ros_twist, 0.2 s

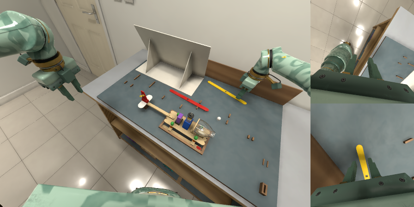R 610 -409 47, 0 -1 -100, -71 70 0, 33. L 422 336 186, 0 0 -100, 95 -30 0, 33. Base. Camera 143 7 513, 62 6 -78, 9 -100 0

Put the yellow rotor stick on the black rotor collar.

right_twist: {linear: {x: 0.006, y: 0.005, z: -0.052}, angular: {x: 0.00, y: -0.03, z: 0.00}}
right_gripper: {position: 0.033}
left_twist: {linear: {x: 0.000, y: 0.000, z: 0.000}, angular: {x: 0.00, y: 0.00, z: 0.00}}
left_gripper: {position: 0.033}
cmd_vel: {linear: {x: 0.000, y: 0.000}, angular: {z: 0.00}}
